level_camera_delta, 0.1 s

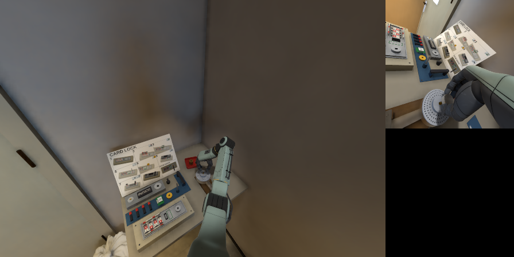R 76 707 595, 0 100 0, -96 0 30, 23, tips 20 33 149, 30 76 150, 9 76 150, -13 52 67. Base. Camera 1711, 0 54 84, 100 0 0

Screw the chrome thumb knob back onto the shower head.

R499515499500486500485t501511498i499495499m500494498r500500500 B500500500
